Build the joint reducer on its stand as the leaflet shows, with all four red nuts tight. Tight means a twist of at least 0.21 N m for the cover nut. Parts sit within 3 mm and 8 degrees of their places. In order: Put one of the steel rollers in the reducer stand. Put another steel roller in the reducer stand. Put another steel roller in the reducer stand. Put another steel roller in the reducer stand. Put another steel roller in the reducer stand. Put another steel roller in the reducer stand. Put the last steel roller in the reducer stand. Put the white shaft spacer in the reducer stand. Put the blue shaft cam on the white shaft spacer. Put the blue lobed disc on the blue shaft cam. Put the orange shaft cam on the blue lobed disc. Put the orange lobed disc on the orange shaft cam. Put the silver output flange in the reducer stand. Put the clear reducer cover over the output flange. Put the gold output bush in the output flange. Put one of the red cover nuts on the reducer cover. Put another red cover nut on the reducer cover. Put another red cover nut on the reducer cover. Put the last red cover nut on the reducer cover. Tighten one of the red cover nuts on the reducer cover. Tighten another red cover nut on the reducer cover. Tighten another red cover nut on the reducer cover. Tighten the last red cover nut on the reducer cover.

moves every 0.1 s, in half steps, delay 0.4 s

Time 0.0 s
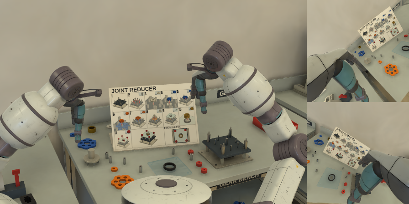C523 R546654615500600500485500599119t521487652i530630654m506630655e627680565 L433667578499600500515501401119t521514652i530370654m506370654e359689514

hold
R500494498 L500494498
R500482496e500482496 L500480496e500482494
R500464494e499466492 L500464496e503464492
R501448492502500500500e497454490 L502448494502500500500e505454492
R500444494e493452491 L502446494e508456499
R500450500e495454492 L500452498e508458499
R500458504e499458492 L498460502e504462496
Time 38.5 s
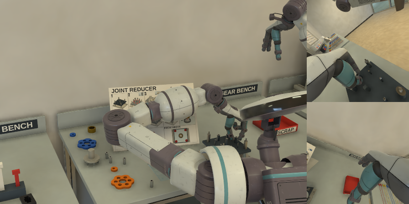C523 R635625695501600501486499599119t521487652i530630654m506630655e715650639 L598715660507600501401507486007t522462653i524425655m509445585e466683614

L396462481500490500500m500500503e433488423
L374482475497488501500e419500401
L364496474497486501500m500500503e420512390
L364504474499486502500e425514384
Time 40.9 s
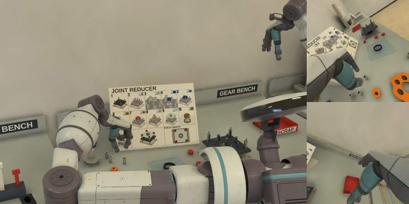C523 R635625695501600501486499599119t521487652i530630654m506630655e715651639 L468720635504600503421505439013t522465653i523418655m509446593e431687512

hold
L509514500
L517526502
L518538500
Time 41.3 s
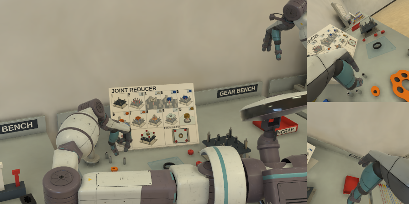C523 R635625695500600501486499599119t521487652i530630654m506630655e715650639 L468722635504600503421505439013t522465653i523418655m509446593e431687511

L515540501500498500500t500498500
L509538500t500495500i500504500
L502528501
L500514500t500496500
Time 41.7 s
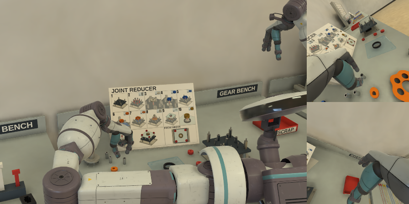C523 R635625695500600501486499599119t521487652i530630654m506630655e715650639 L470726636504600503421505439013t522465653i523418655m509446593e431687511

L500504500t500496500i501504500
L500500500t500496500
Lt499496500i500504500
Lt500496500i500504500
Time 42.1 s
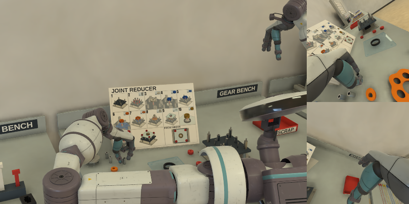C523 R635625695501600501486499599119t521487652i530630654m506630655e715650639 L471732636504600503422505438006t522460653i523422655m509446593e431687511

Lt500499500i499500500
Lt501496499i501503499m500500498
Lt501495498i501505498m500501496
L500498500t500494498i501506498
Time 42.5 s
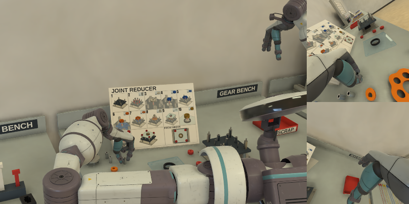C523 R635625695500600501486499599119t521487652i530630654m506630655e715650639 L471732636504600503422505438001t521457654i524425655m509446593e431687511

L500482500m500500496
L502462501m500500496
L508436502500502500500m500500496
L521420503m500500496
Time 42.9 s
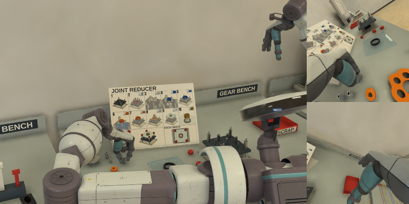C523 R635625695501600501486499599119t521487652i530630654m506630655e715650639 L471732636504600503422505438000t522456653i524426654m509446589e431687511

L550410511500504500500
L583416518500506500500m500499497
L609438522499506502500
L624462524498506499500
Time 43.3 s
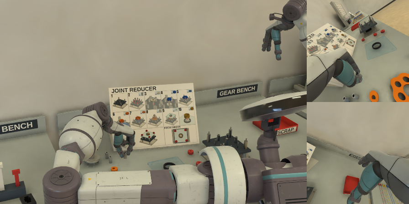C523 R635625695501600501486499599119t521487652i530630654m506630655e715650639 L473721636504600503421505439000t522456653i524426654m509446585e431687513

Re500502500 L630478525498506499500e499492584
L632484526500508500500
L634482527503508499500
L635486528501508498500
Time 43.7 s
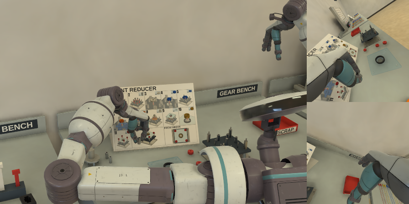C523 R635625695501600501486499599119t521487652i530630654m506630655e715650639 L497707640503600502418504442000t522456653i524426654m509445582e430687527

L632486526501506498500e520486610
L632486526501506498500e525480610
L632486526501506498500e532480613
L632486526501506498500e541478618
